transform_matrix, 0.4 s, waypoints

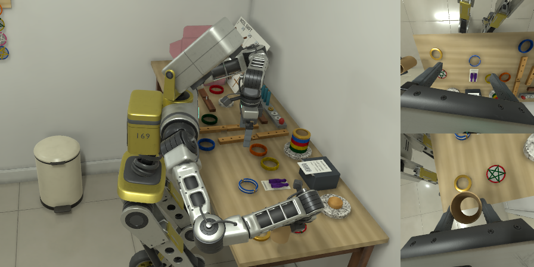R 387 -329 921, -13 48 -87, 97 24 0, 58. L 274 -52 1070, 0 0 -100, 0 100 0, 110. Base. Camera 17 -1391 1947, 7 83 -55, 100 -2 8
right matrix: -0.209 0.970 -0.126 0.387 0.841 0.244 0.483 -0.329 0.500 -0.005 -0.866 0.921; gripper: 0.058
left matrix: -1.000 -0.001 0.000 0.274 -0.001 1.000 -0.001 -0.052 0.000 -0.001 -1.000 1.070; gripper: 0.110
base: 0.000 0.000 0.000

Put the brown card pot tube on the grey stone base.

right matrix: -0.030 0.999 -0.024 0.431 0.866 0.037 0.499 -0.287 0.499 -0.006 -0.866 0.920; gripper: 0.055
left matrix: -0.688 -0.725 0.000 0.274 -0.725 0.688 0.000 -0.052 0.000 0.000 -1.000 1.070; gripper: 0.091
